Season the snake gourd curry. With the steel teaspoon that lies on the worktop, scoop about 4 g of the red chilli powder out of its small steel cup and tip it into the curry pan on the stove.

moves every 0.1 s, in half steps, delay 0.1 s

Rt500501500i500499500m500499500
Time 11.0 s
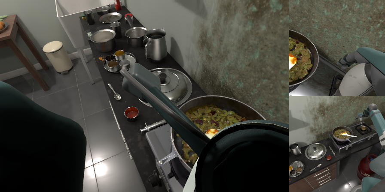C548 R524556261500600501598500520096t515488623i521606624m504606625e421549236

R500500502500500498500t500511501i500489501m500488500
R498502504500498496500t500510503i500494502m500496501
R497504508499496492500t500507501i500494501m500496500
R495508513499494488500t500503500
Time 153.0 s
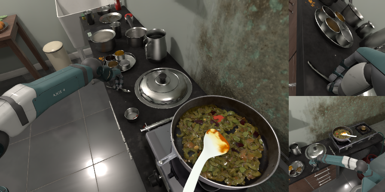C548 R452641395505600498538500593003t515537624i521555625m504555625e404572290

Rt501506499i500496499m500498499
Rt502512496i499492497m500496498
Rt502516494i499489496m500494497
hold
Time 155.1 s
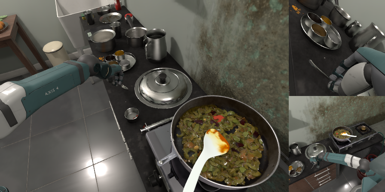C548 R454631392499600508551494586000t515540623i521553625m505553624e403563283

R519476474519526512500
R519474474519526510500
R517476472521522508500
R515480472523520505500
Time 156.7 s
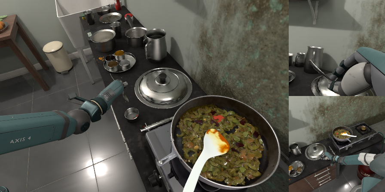C548 R462618370510562578579448531000t515540623i521553625m504552624e398546263

R500498464534504496500
R500498464534504496500
R500498464534504494500
R500502464533502492500
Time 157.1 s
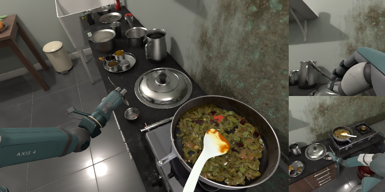C548 R462616363515541590578439514000t515540623i521553625m504552624e400547264

R500504464533502492500
R500508464531500492500
R499516470527500493500
R499522478519500494500
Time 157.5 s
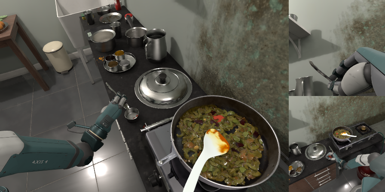C548 R462616356518517597575434498000t515540623i521553625m504552624e406552269

R503524488511500495500
R501520494506500497500
hold
R500502498
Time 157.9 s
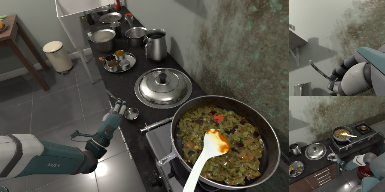C548 R462620352519507598572432491000t516540623i521553625m504552624e410559273

hold
hold
R507508507
R512516513498500502500
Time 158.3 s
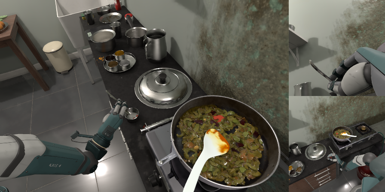C548 R463621353519507598572432491000t516540623i521553625m504552624e411559274

R512524513496500502500
R509526509496500500500
R507526505496502498500
R504524504495502494500
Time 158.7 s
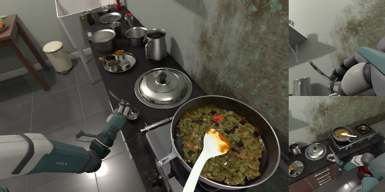C548 R465626355519509598573432492000t515540623i521553625m504552624e413562276

R502518502492506487500
R502514502488508479500
R502510502485510476500
R502508504485510474500
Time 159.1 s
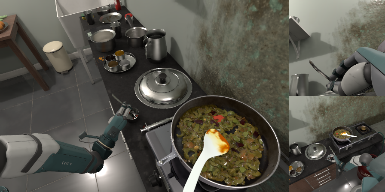C548 R466630355526514595563422495000t516540623i521553625m504552624e414566278

R500508504485510476500
R500508504485510478500
R499504506485508478500
R497500508486508480500t500511496m500494496
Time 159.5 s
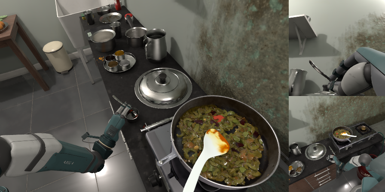C548 R466632356535519592550413499000t516540623i521553625m504552624e415567279

R493498509484508480500
R493496509484508480500
R493496511483508478500
R493494511483508478500
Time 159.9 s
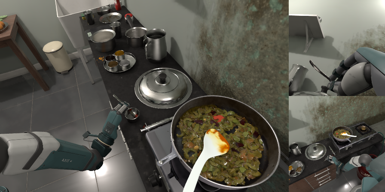C548 R466632358544523587536407507000t515540623i521553625m504552623e414566279

R491490509481508478500
R489488507482508480500
R491490507486506483500
R493492507490504487500
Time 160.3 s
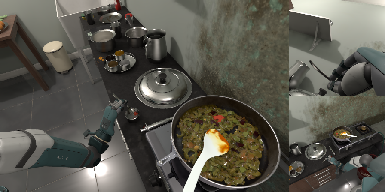C548 R464630360552527581521404518000t515540623i521553625m504552623e411564279

hold
R498498500498500498500
hold
hold
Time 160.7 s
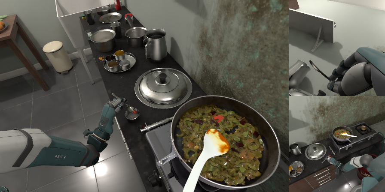C548 R464629360555527579518404521000t515540623i521553625m504552623e410563279

hold
R500492500498500500500
R502484500498500502500
R508468497496502502500
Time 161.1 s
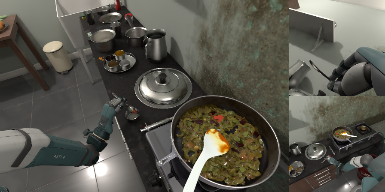C548 R464628360555528579518404522000t515540623i521553625m504552623e410563278

R519452494496504502500
R533434490496506500500
R545424485496508498500
R552418482496510498500
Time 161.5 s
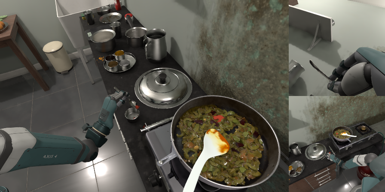C548 R469617359557531576520405524000t515540623i521553625m504552623e407556272

R558414479498512498500
R560414479498512496500
R562416479498512496500
R562420477498512498500
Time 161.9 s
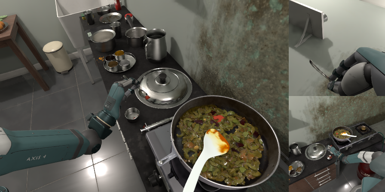C548 R481599355564531571520405524000t515540623i521553625m504552623e404548262

R564426477498512500500
R569440474500510504500
R577458471503510506500
R583476466505510509500
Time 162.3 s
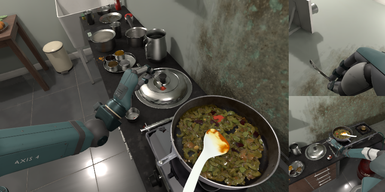C548 R498584349569533565524405522000t515540623i521553625m504552623e404545256

R586488464507510511500
R588492462510510513500t499511496i499490496m501495498
R588494462512510513500
R586494462512508513500
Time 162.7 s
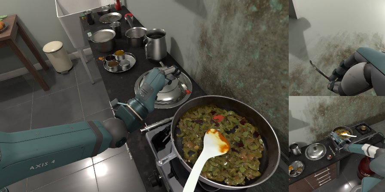C548 R514583343570535562533407516000t515540623i520553625m504552624e409547255

R582494462512508513500
R571492466514506515500
R555492469516502518500
R534492478520500520500
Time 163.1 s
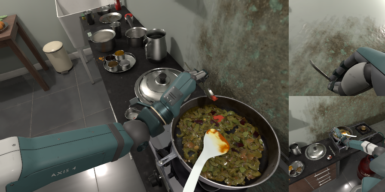C548 R530581336569537563543410505000t515539623i520553625m505552624e416551255

R520490482523498522500
R512490484523496524500
R510490485525496523500
R510492485525498523500
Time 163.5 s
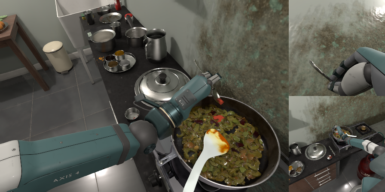C548 R534580333561536570558419492000t515539623i520553625m505552624e418551253

R510494485525498523500
R510494485527498521500
R510494485527498521500
R512498484525498523500
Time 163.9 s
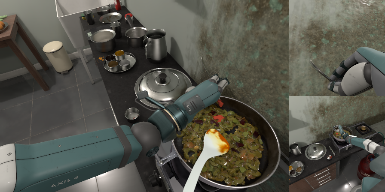C548 R536578330554532578571432479000t515539623i520553625m505552624e418551252

R512498484525500523500
R512500482527500523500
R514500482527500521500
R514502482527500521500
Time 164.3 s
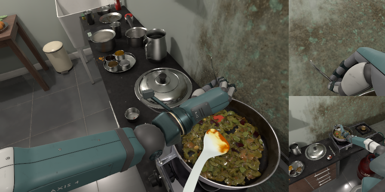C548 R538578327548523585582453467000t515539623i520553625m505552624e418551251

R514504482527500523500
R514504482527502523500
R514504482527502521500
R512506482524502519500
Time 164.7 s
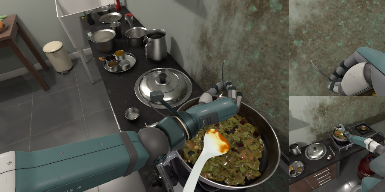C548 R541578324545515588587472460000t515539623i520553625m505552624e419551250

R510506485520502516500
R507504489513502511500
R503502494509502507500
hold
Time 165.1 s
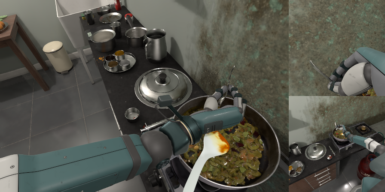C548 R543579321545508589589487456000t515539623i520553625m505552624e420552250

R500500498
R500500500500500500500
hold
hold
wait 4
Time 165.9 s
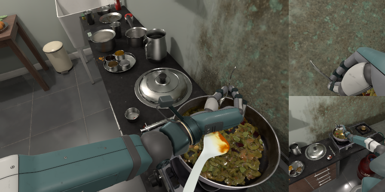C548 R543579321545507589589488456000t515539623i520553625m505552624e420552249

R494498505496500500500
R487496512492498501500
R474494521486496502500t501510496i500491496m500494496
R463494530478494501500
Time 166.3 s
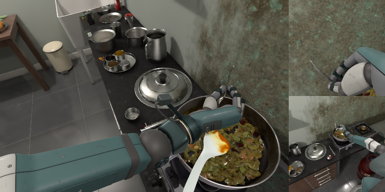C548 R542579322544510589590487457000t515539623i520553625m505552624e419551249

R452492540472490499500
R447492546468488500500
R445492549466486500500
R445490549468486500500
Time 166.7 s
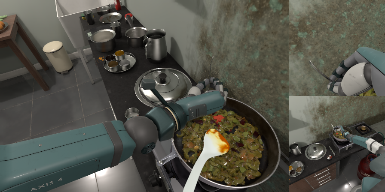C548 R531578331537530588592479468000t515539623i521552624m505551623e412546250

R445490549468484500500
R445492549468484500500
R447492548470484497500
R447492548470482497500
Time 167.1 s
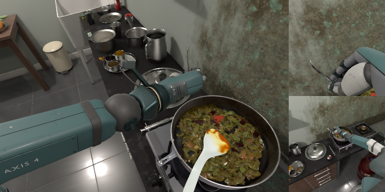C548 R521577340529548583595473482000t515539623i521552624m505551623e408545250

R447492548470482497500
R447492548470480497500
R447492548471480495500
R449492548471480495500
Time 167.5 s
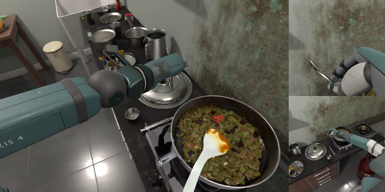C548 R509577349520565573595469502000t515539623i521552624m505551623e405544252

R449494548473478495500
R447502548473478495500
R445516549475478493500
R445530549479476490500
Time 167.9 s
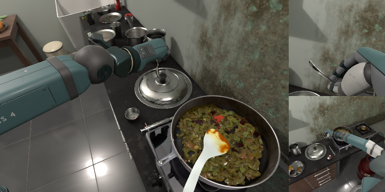C548 R498576359512578561592468523000t515539623i521552624m505551623e404545256

R441550551482476486500
R439564551484474484500
R439574551484474484500
R439576551486476483500
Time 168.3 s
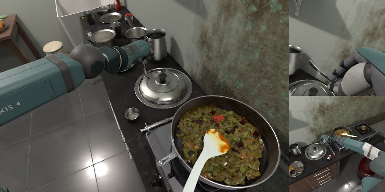C548 R485589370510586550581464546000t515539623i521552624m505551623e402546261

R437578550488476483500
R437578550488474481500
R438578552486474482500
R438576552488474481500
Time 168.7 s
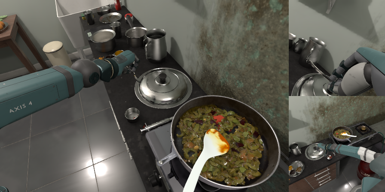C548 R474603379513589544568460562000t515539623i521552624m505551623e401548266

R437578550488474481500
R439578547490476481500
R445580545490478483500
R452580538492482485500
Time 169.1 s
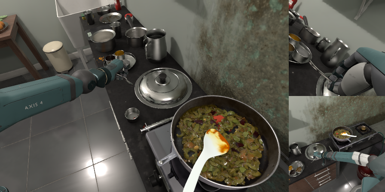C548 R462620389518591538549458576000t515539623i521552624m505551623e400553274

R467574526495486491500
R480564514497492494500
R489548505t501512497m500496498
R494532501
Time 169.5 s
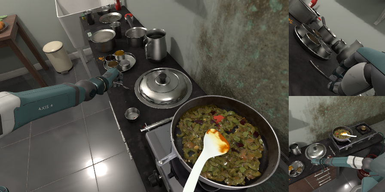C548 R454637395522591536537458583000t515539623i521552624m505551623e401560282

R498516500
R500506500
R500502500
hold
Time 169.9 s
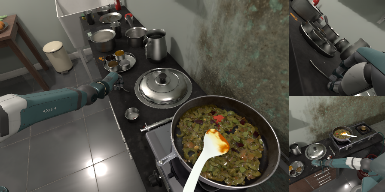C548 R454641395522591536537458583000t515539624i521552624m505552623e401561282

hold
Rt500506498i500496498m500497499
R500500500498500500500t500499500i500499500m500499500
R502498502490500503500t500498500i500502500m500502500
R502498504483500506500t500495500i500504500m500504500
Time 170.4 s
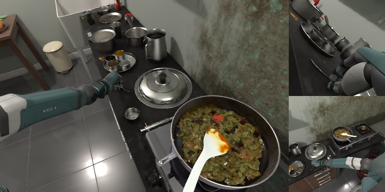C548 R454640395522591535537459583000t515539624i521554625m504553624e401561282

R502498504475498511500t500489500i500511500m500510500
R502498504471498511500t500478500i500520500m500518501
R502498504471498513500t500477500i500516501
R500500504471498513500t500480499m500511501
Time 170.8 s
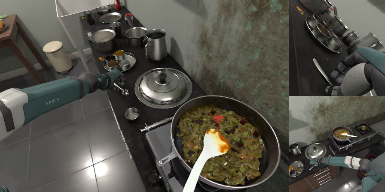C548 R454640396513598515538481590033t515522624i521571625m504569625e402565286

R500502504471498511500t500486499
R500500502475498511500i500501500m500503500
R500498500485498506500t500504501
R500498498t500509501
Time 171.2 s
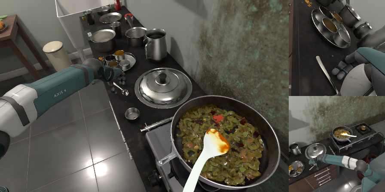C548 R454641396506600499538499592050t515509623i521574626m504574625e404572290

R500498498500500500500t500509501
hold
hold
hold
R500492500t500494500i500507500m500507500
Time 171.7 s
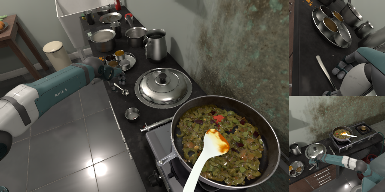C548 R454640395505600498538500593041t515519624i521574626m504574625e405573290

R500482498t500485500i500515500m500515500
R498470496504502500500
R497460492508502499500t500491500
R494450487515502494500
